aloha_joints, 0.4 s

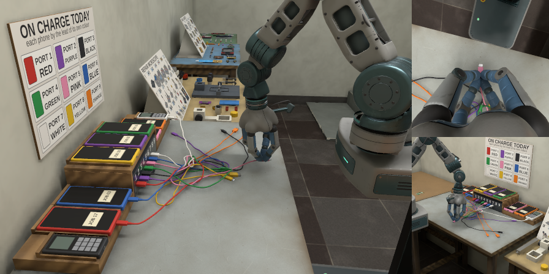R joints -62 95 30 121 8 34 -99, 373 -58 47, -14 -4 -99, 48 87 -11, 2, tips 0 -13 159, 14 0 159, 0 9 157, -8 0 158. Torso joints 597. Base. Camera 433 862 530, 11 -90 -42, -99 -12 0
[-1.076, 1.664, 0.525, 2.111, 0.138, 0.594, -1.723, 0.02, 0.000, -0.013, 0.159, 0.014, 0.000, 0.159, 0.000, 0.009, 0.157, -0.008, 0.000, 0.158, 0.597, 0.000, 0.000, 0.000]

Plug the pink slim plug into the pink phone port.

[-0.998, 1.634, 0.488, 2.049, 0.115, 0.718, -1.461, 0.00, 0.000, 0.015, 0.140, -0.025, 0.000, 0.130, 0.000, -0.025, 0.130, 0.028, 0.000, 0.129, 0.598, 0.000, 0.000, 0.000]
